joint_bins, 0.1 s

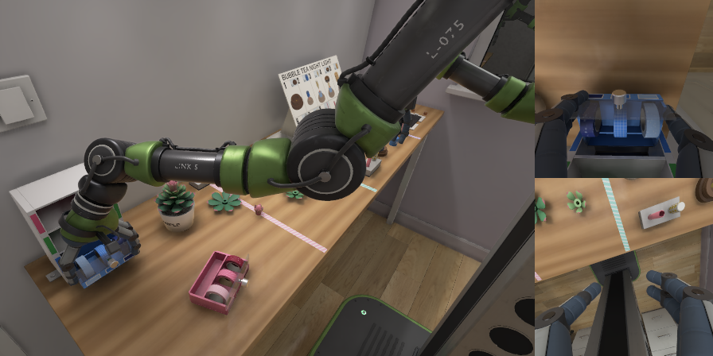R joints -4 -30 138 38 -99 118, 257 -142 985, -11 -1 -99, -22 -97 4, 62, tips 0 -40 145, 12 39 147, -12 39 147. L joints 28 21 64 -34 -60 -110, 568 526 860, 13 -1 -99, 9 100 0, 105, tips 0 60 148, 12 -57 150, -12 -68 147. Torso joints 743. Base. Camera 82 632 1354, 49 -65 -58, -78 -63 4

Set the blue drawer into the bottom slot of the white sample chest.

128 128 128 128 128 128 126 128 128 128 128 128 128 128 128 128 127 133 120 127 130 131 183 128 129 128 128 128 128 128 129 128 128 128 128 128
